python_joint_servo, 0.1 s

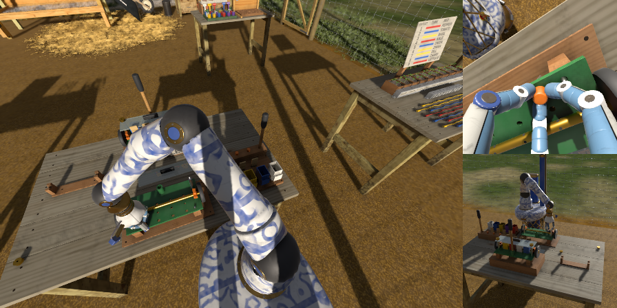R joints -19 47 42 104 -42 46 54, 356 354 79, 0 0 -100, 87 49 0, 14, tips 0 -15 147, 13 8 147, -13 7 147. Torso joints 584. Base. Camera 11 123 784, 60 -23 -77, -36 -93 0
arm.servo_j([-0.334, 0.813, 0.728, 1.820, -0.737, 0.807, 0.936])
arm.gripper.move(0.014)
arm.move_thumb(0.000, -0.015, 0.147)
arm.move_index(0.013, 0.008, 0.147)
arm.move_middle(-0.013, 0.007, 0.147)
torso.move(0.584)
base.move(0.000, 0.000, 0.000)

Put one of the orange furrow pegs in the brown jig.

arm.servo_j([-0.321, 0.792, 0.744, 1.820, -0.718, 0.826, 0.921])
arm.gripper.move(0.016)
arm.move_thumb(0.000, -0.017, 0.146)
arm.move_index(0.014, 0.008, 0.146)
arm.move_middle(-0.013, 0.008, 0.147)
